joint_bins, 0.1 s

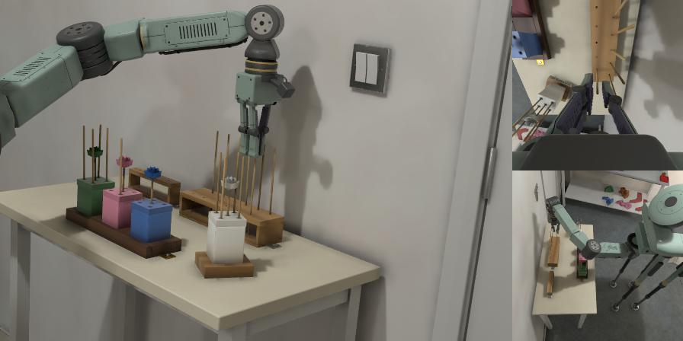R joints -27 112 82 77 70 102 35, 771 -146 195, 0 0 -100, 100 1 0, 15. Torso joints 617. Base. Camera -317 -1263 520, 68 69 -23, 72 -68 8

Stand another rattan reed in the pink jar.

128 128 128 128 128 128 128 0 128 128 128 128
